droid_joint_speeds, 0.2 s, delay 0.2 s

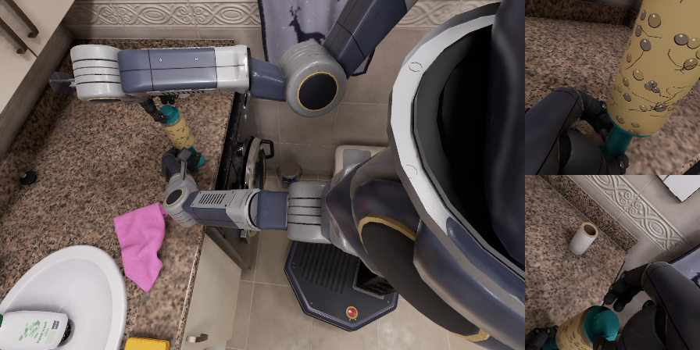R joints -47 53 26 49 -58 -102 92, 546 -5 1116, 0 0 -100, 32 -95 0, 37, tips 15 21 124, 24 73 125, 7 73 125, -10 40 66, -21 39 59. L joints -33 23 52 44 56 -45 -39, 544 -4 926, -1 -79 -61, -100 1 0, 19, tips 15 -30 124, 23 -63 125, 6 -65 125, -10 -43 56, -22 -42 51. Torso joints 834. Base. Camera 157 291 1595, 23 -39 -89, -93 -35 -9

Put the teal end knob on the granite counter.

[0.10, 0.19, 0.06, -0.36, 0.03, -0.07, 0.43, 0.61, 0.000, 0.000, 0.000, 0.000, 0.000, 0.000, 0.000, 0.000, 0.000, 0.000, 0.000, 0.000, 0.000, 0.000, 0.000, -0.01, -0.01, 0.00, 0.02, 0.01, 0.00, 0.01, 0.96, 0.000, 0.000, 0.000, 0.000, 0.000, 0.000, 0.000, 0.000, 0.000, 0.000, 0.000, 0.000, 0.000, 0.000, 0.000, 0.000, 0.000, 0.000, 0.00]
